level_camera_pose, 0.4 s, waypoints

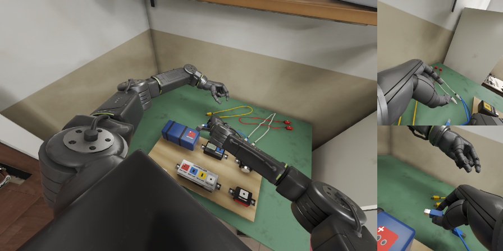R 91 548 406, -29 90 31, 38 -19 90, 2, tips 11 29 104, 14 48 106, 5 38 53, -8 36 47, -18 35 43. L 160 455 483, 40 50 -77, -91 9 -42, 15, tips 13 -20 105, 13 -59 105, 5 -36 62, -8 -34 55, -18 -33 49. Base. Head 40 53. Camera 635, 0 80 60, 100 0 0
R523637351471590531538481590002t500500500i500500500m500500500r500500500l500500500 L540614371540550423409509458015t500500500i500500500m500500500r500500500l500500500 B500500500 E500500

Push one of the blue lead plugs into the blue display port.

R524628347498593537497463593000t504520492i504480491r500499500l501499501 Lt500501500r500500499
